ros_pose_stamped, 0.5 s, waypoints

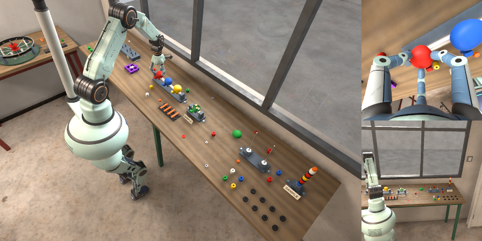R 499 180 94, 1 0 -100, -86 -50 -1, 44, tips 0 -31 146, 26 14 146, -26 13 146. Base. Camera -192 -851 1021, 42 49 -76, 76 -65 0
pose: {position: {x: 0.4991, y: 0.1802, z: 0.0943}, orientation: {x: -0.867, y: 0.498, z: -0.002, w: 0.004}}
gripper: {position: 0.0440}
thumb: {thumb_x: 0.0000, thumb_y: -0.0310, thumb_z: 0.1461}
index: {index_x: 0.0259, index_y: 0.0144, index_z: 0.1456}
middle: {middle_x: -0.0262, middle_y: 0.0134, middle_z: 0.1458}
base: {forward: 0.0000, left: 0.0000, turn_left: 0.000}

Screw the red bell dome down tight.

pose: {position: {x: 0.4993, y: 0.1803, z: 0.0956}, orientation: {x: -1.000, y: -0.007, z: -0.005, w: 0.003}}
gripper: {position: 0.0615}
thumb: {thumb_x: 0.0000, thumb_y: -0.0385, thumb_z: 0.1467}
index: {index_x: 0.0336, index_y: 0.0190, index_z: 0.1465}
middle: {middle_x: -0.0338, middle_y: 0.0193, middle_z: 0.1466}
base: {forward: 0.0000, left: 0.0002, turn_left: 0.000}
